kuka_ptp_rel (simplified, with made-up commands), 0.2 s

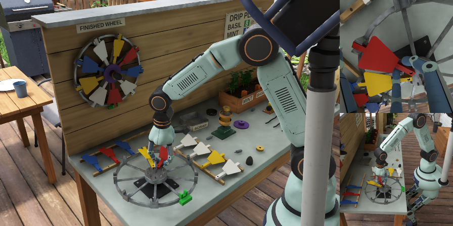R joints -16 17 106 -4 47 -88, 428 128 923, 1 1 -100, -29 96 0, 81, tips 0 -108 131, 18 11 147, -14 8 149. Torso joints 219. Base. Camera -97 822 1607, 50 -71 -49, -82 -58 0

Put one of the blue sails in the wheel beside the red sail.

GRIP(82.7)
SET_middle({middle_x -1.5, middle_y 0.7, middle_z -0.7})
